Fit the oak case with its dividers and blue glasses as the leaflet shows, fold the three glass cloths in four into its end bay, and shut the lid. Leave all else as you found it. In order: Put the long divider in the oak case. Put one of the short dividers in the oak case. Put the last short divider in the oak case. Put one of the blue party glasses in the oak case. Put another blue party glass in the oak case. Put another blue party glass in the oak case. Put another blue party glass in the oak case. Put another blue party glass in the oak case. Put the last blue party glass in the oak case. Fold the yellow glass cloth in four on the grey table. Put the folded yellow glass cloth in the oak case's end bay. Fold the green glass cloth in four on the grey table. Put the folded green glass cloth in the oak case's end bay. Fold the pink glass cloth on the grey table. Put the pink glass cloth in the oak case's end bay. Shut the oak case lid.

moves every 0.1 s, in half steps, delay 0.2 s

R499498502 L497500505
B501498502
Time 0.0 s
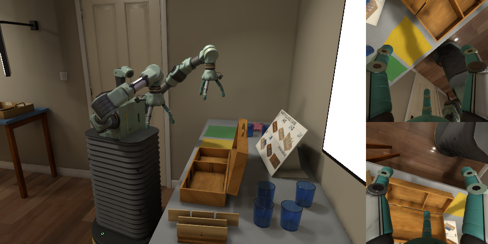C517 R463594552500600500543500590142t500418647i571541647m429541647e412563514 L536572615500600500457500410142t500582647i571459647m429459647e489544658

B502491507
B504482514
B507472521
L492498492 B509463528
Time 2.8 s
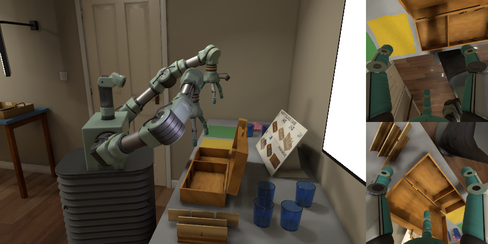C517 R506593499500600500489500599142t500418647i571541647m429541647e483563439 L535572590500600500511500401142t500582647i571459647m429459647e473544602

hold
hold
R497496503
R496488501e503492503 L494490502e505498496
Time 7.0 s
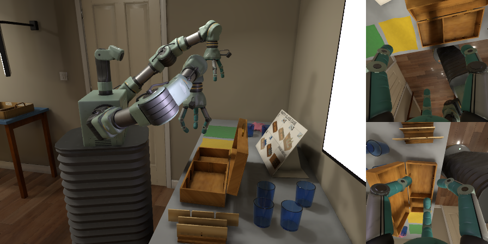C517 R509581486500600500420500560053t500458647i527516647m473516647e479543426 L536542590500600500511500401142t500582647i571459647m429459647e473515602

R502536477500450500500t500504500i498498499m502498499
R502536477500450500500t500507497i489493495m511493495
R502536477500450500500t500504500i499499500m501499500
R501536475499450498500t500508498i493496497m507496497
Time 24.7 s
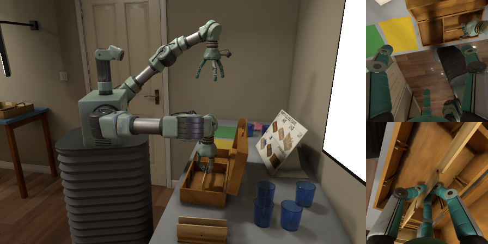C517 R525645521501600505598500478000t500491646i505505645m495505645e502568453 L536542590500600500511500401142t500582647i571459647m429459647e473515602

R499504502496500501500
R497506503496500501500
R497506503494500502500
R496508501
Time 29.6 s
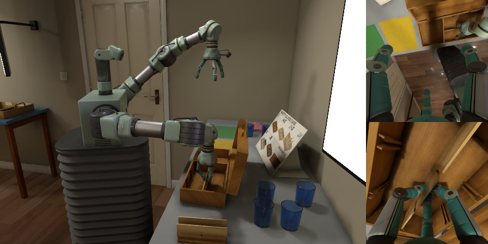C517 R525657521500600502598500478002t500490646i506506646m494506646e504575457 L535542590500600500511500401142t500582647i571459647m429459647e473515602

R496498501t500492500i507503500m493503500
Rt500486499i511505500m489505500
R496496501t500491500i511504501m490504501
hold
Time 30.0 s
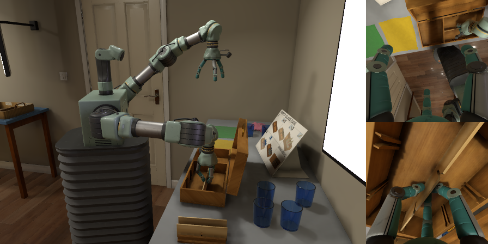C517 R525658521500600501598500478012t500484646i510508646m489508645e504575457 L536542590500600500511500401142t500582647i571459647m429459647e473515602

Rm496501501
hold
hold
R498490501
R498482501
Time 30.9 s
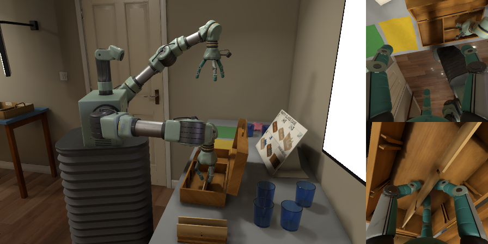C517 R525655521500600502598500478030t500477646i519511647m480511647e503574457 L536542590500600500511500401142t500582647i571459647m429459647e473515602

R493430491498506501500
R490436480498514501500
R485450463498524501500
R481466447498534501500
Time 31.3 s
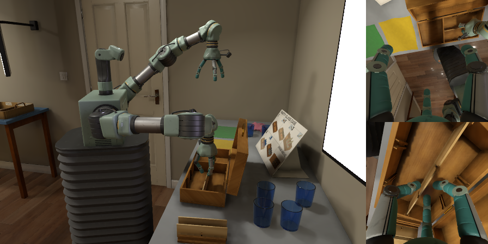C517 R525645520501600500597499477030t500477646i519511647m480511647e503567456 L536542590500600500511500401142t500582647i571459647m429459647e473515602

R477478434500542500500
R474486424500546500500
R473490420500550500500
R473492418500550500500
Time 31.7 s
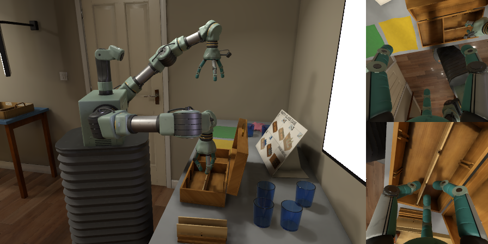C517 R522640510500600500590499456030t500477646i519511647m480511647e498564446 L536542590500600500511500401142t500582647i571459647m429459647e473515602

R471492419500550500500
R471492419498550501500
R471492419498550501500
R472494416498552501500
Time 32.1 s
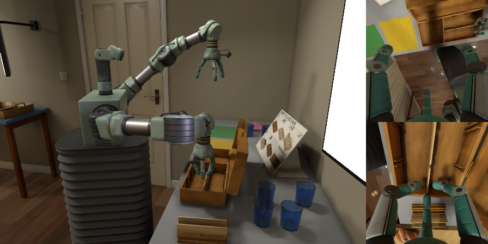C517 R518639499501600500577500436030t500477646i519511647m480511647e493564437 L536542590500600500511500401142t500582647i571459647m429459647e473515602

R471496413500552500500
R470498409500552500500
R471500404500550500500
R470502402500550500500
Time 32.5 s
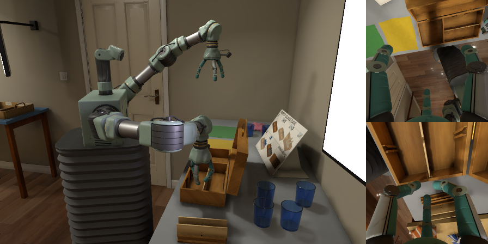C517 R514638486500600500556499417030t500477646i519511647m480511647e485565425 L536542590500600500511500401142t500582647i571459647m429459647e473515602

R470502400500550500500
R470502400500550500500
R472502400498550501500
R472504402498550501500
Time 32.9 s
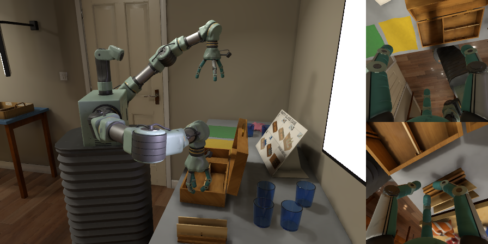C517 R510639470500600500532500405030t500477646i519511647m480511647e472567414 L536542590500600500511500401142t500582647i571459647m429459647e473515602

R471506404498550501500
R473508410500546500500
R476514424500540500500
R481524441500530500500
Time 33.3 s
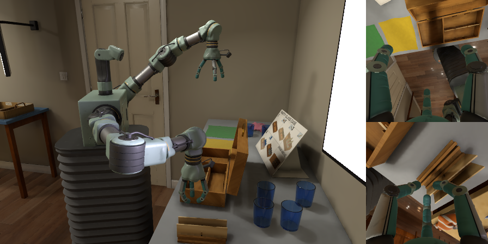C517 R505640454500600500505500400030t500477646i519511647m480511647e459570405 L536542590500600500511500401142t500582647i571459647m429459647e473515602

R488534464498518501500
R493544481498510501500
R496550495
R498552501
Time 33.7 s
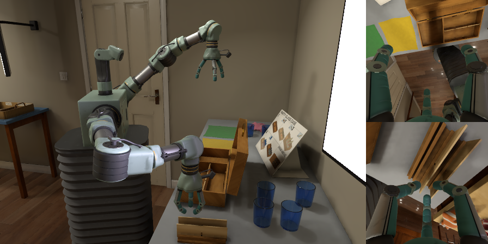C517 R503645445500600500489500401030t500477646i519511647m480511647e450574401 L535542590500600500511500401142t500582647i571459647m429459647e473515602

R496550501
R496544501
R496532501
R499522502
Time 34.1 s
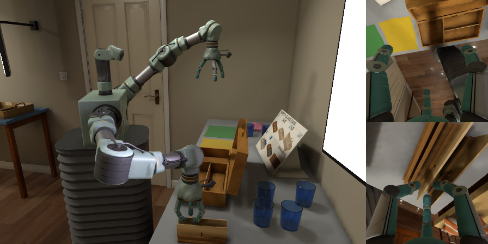C517 R503654444499600499488499401030t500477646i519511647m480511647e451576401 L536542590500600500511500401142t500582647i571459647m429459647e473515602

hold
R499504502
hold
hold
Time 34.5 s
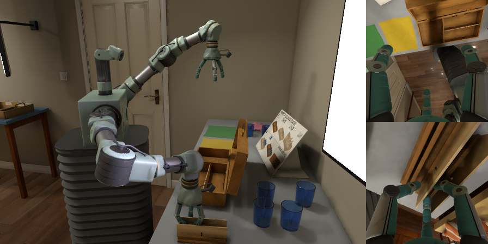C517 R503657444499600499488499401030t500477646i519511647m480511647e451576401 L536542590500600500511500401142t500582647i571459647m429459647e473515602

hold
Rt500504500i496497500m504498500
hold
Rt500504500i495497500m504497500
Rt500504500i495497500m505497500
Rt500504500i495497500
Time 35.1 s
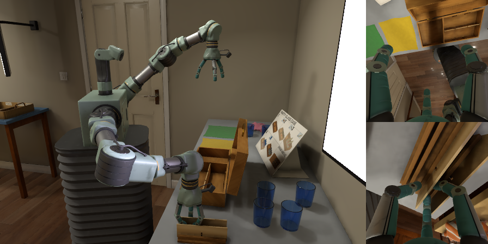C517 R503657444500600499488499401023t500480646i516509647m483510647e451576401 L536542590500600500511500401142t500582647i571459647m429459647e473515602

Rt500504500i495497500m505497500
Rt500504501i495497500m505497500
Rt500504501i495497500m505497500
Rt500505500i495497500m505497500
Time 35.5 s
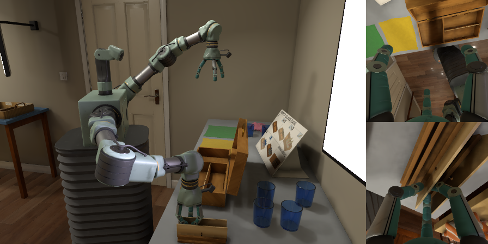C517 R503657444500600499488499401012t500485646i511506647m488507647e451576401 L536542590500600500511500401142t500582647i571459647m429459647e473515602

Ri494497499m505497499
Rt500503499i498498499m502499499
Rt500512494i486491490m514492491
Rt500523486i475484478m525485479
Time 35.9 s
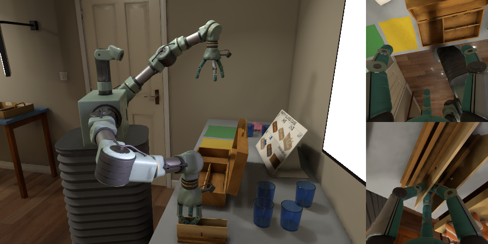C517 R503657444500600499488499401004t500488648i507505648m492505647e451576401 L536542590500600500511500401142t500582647i571459647m429459647e473515602

Rt500529480i468481468m532481469
Ri469481470m530482471
Ri469481470
Rt500527482m530482472
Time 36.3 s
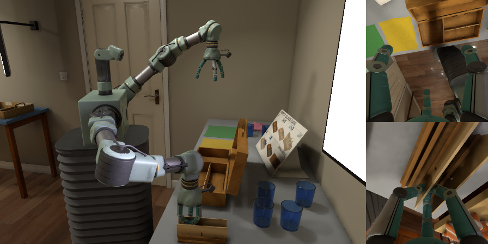C517 R503657444500600499488499401000t500490646i505504646m495504645e451576401 L536542590500600500511500401142t500582647i571459647m429459647e473515602

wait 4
R499496502
hold
hold
R499494502
R499490502
R497482503
R497474503
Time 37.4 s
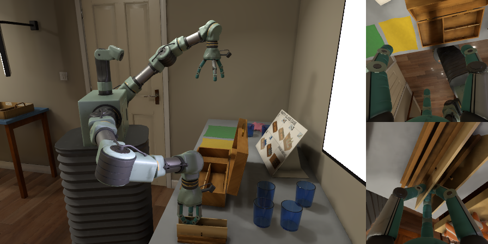C517 R503657445500600499488499401000t500490646i505504646m495504645e452576401 L536542590500600500511500401142t500582647i571459647m429459647e473515602

R497468503502500499500
R497464503
R496458501
R499454502
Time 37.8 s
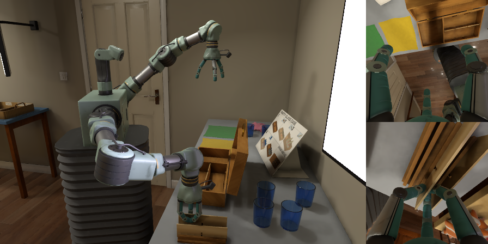C517 R503653445500600500488500401000t500490646i505504646m495504645e450576401 L536542590500600500511500401142t500582647i571459647m429459647e473515602

R498446501
R499438502e499480502
R498432507
R496432516
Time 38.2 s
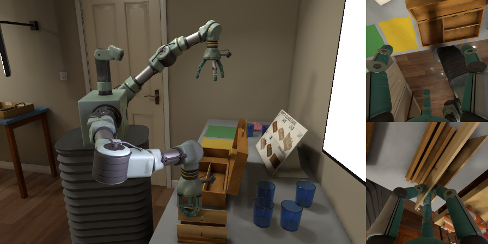C517 R503646445500600500488500401000t500490646i505504646m495504645e449574400 L536542590500600500511500401142t500582647i571459647m429459647e473515602

R493442535500502500500
R492452558500504500500
R490468584500508500500
R490478605500510500500
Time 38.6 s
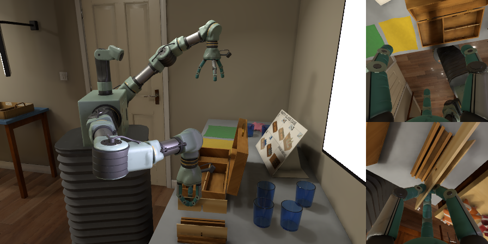C517 R502636449500600501487501401000t500490646i505504646m495504645e450571401 L535542590500600500511500401142t500582647i571459647m429459647e473515602

R493488614500510500500
R496492618500508500500
R504496615
R509496614500504500500e596482568
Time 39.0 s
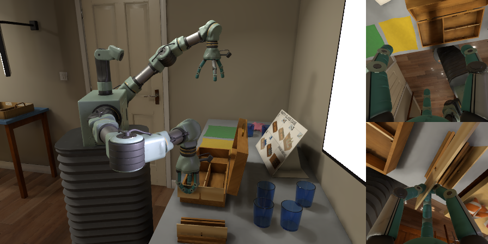C517 R502634465500600500482500402000t500490646i505504646m495504645e463568407 L536542590500600500511500401142t500582647i571459647m429459647e473515602

R515496610e597488579
R518496609e592488582
R520496609
R520498609502502499500
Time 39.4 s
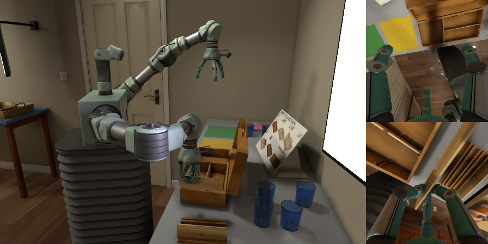C517 R504633480500600500480500402000t500490646i505504646m495504645e474566415 L536542590500600500511500401142t500582647i571459647m429459647e473515602

R520498609
R520496609
R520496609500502500500
R520498609
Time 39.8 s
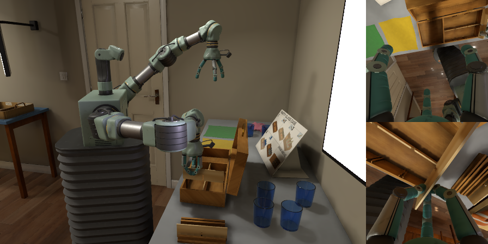C517 R507633497500600500479500402000t500490646i505504646m495504645e487566428 L536542590500600500511500401142t500582647i571459647m429459647e473515602

R520498609
R520498609
R520498607
R519498603501502498500
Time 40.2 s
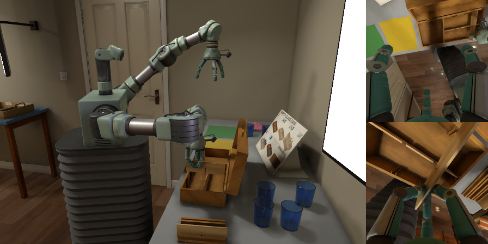C517 R511634514499600500479500402000t500490646i505504646m495504645e497566444 L536542590500600500511500401142t500582647i571459647m429459647e473515602

R517502589
R514508573
R507514548
R504518528500500500500
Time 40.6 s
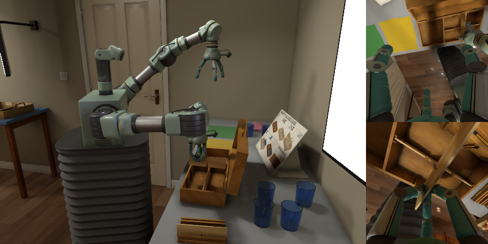C517 R515634530500600500478500402000t500490646i505504646m495504645e504566459 L536542590500600500511500401142t500582647i571459647m429459647e473515602

R499516513
R499512504
R498506501
R498502501
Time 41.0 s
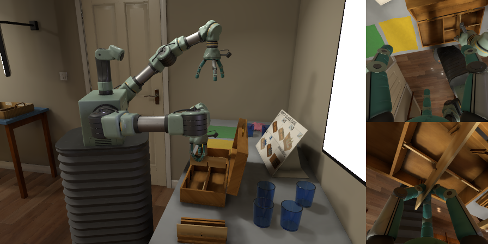C517 R516637534500600500478500402000t500490646i505504646m495504645e506568465 L536542590500600500511500401142t500582647i571459647m429459647e473515602

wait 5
R498498499
hold
hold
R497498497502500501500
R498500494504500505500
R498502494
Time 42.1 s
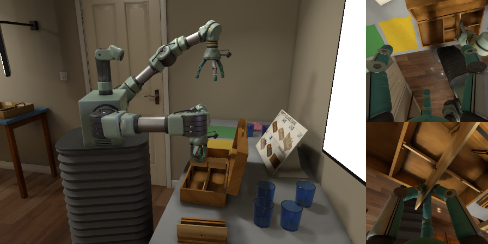C517 R516638534500600500478500402000t500490646i505504646m495504645e506569465 L536542590500600500511500401142t500582647i571459647m429459647e473515602

R499506496
R498508499501500502500
R498510499
R498510499
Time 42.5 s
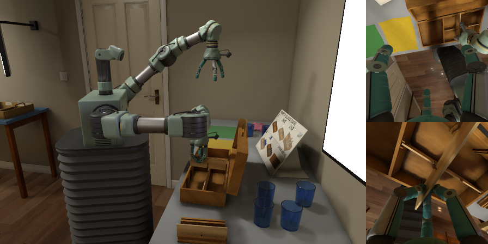C517 R516638534497600502478501403000t500490646i505504646m495504645e505570464 L536542590500600500511500401142t500582647i571459647m429459647e473515602

R498510501
R498508501
R498508501
hold
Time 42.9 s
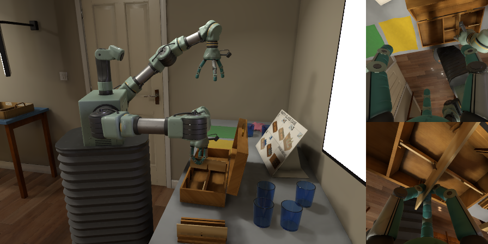C517 R516640533497600502478501403000t500490646i505504646m495504645e506571464 L536542590500600500511500401142t500582647i571459647m429459647e473515602

R500502500
hold
R502498499
R500500500
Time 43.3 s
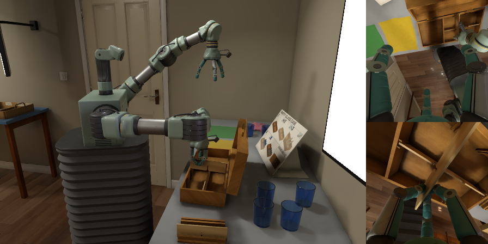C517 R516642534497600502478501403000t500490646i505504646m495504645e506572464 L536542590500600500511500401142t500582647i571459647m429459647e473515602

R500500500499500498500
R498502501499500496500
R496502499
R494504500498500494500
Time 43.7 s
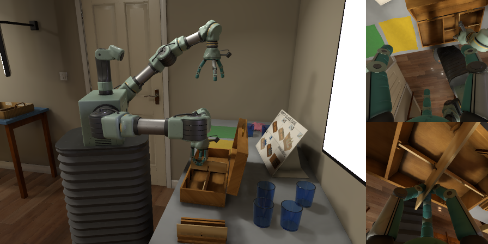C517 R517642533497600502478501403000t500490646i505504646m495504645e506572464 L536542590500600500511500401142t500582647i571459647m429459647e473515602

R494504500498500494500
R494506500498500494500
R494504502500500494500
R494504502500500494500
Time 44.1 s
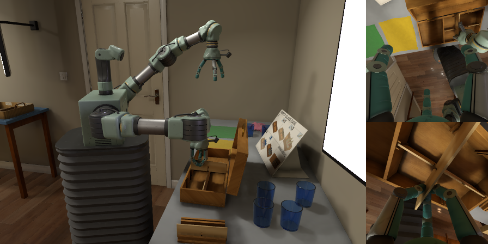C517 R516643533500600501478501403000t500490646i505504646m495504645e506573464 L536542590500600500511500401142t500582647i571459647m429459647e473515602

R494502502
R496502499499500496500
hold
hold
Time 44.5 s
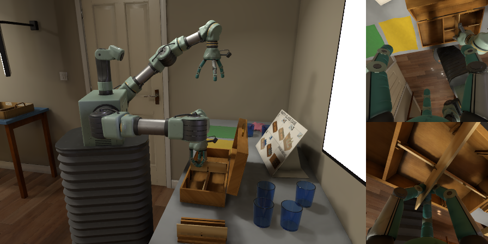C517 R516644534503600501478501403000t500490646i505504646m495504645e506573464 L536542590500600500511500401142t500582647i571459647m429459647e473515602

hold
R498498501
R498502501
R498504501
R498508501
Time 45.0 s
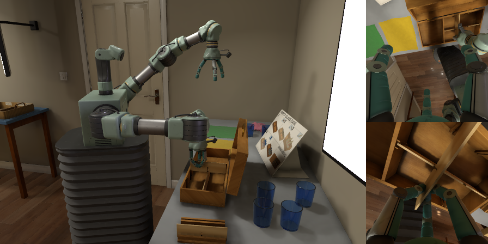C517 R516644534504600500478501402000t500490646i505504646m495504645e506573465 L536542590500600500511500401142t500582647i571459647m429459647e473515602

R498508501
R498510501
R498510501
R498510501
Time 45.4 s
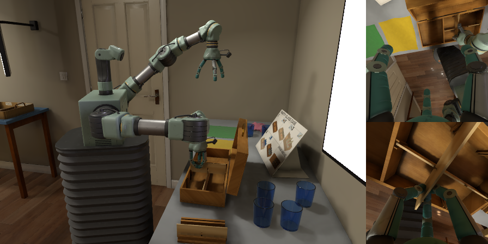C517 R516646534503600500478501403000t500490646i505504646m495504645e506574465 L536542590500600500511500401142t500582647i571459647m429459647e473515602

R498510501
R498510501
R498510499
R498510499
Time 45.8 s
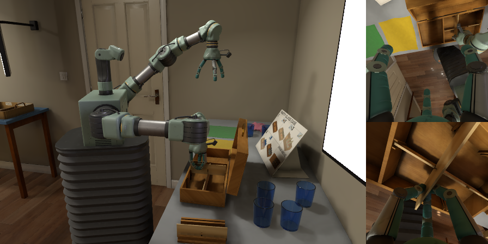C517 R516648534504600500478501402000t500490646i505504646m495504645e506576465 L536542590500600500511500401142t500582647i571459647m429459647e473515602

R498510499
R498510501
R496510501
R496512501
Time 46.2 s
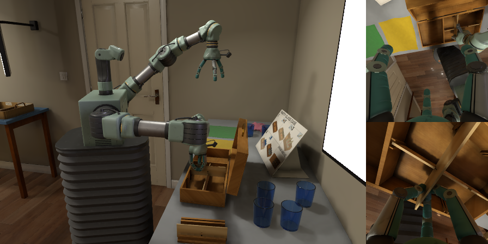C517 R516650534503600500478501402000t500490646i505504646m495504645e506577465 L536542590500600500511500401142t500582647i571459647m429459647e473515602

R498512501
R498514501
R498512501
R498512501
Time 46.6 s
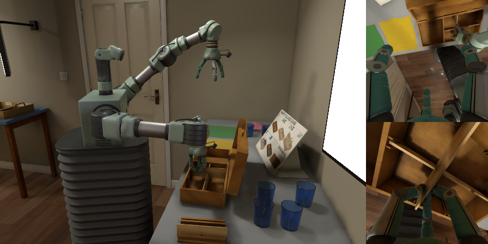C517 R516652534503600500478501402000t500490646i505504646m495504645e506578465 L536542590500600500511500401142t500582647i571459647m429459647e473515602

R498512501
R498512499
R498510499
R498506499
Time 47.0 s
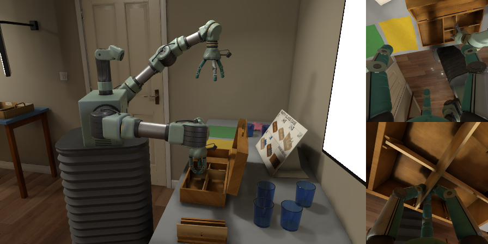C517 R516655534503600500478501402000t500490646i505504646m495504645e506580466 L536542590500600500511500401142t500582647i571459647m429459647e473515602

R498506501
R498504501
R498506501
R498504501
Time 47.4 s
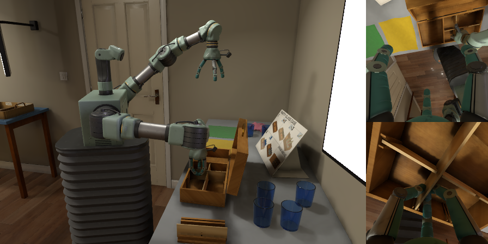C517 R516656534503600500478501403000t500490646i505504646m495504645e506581466 L536542590500600500511500401142t500582647i571459647m429459647e473515602

R498504501
R498502501
hold
hold
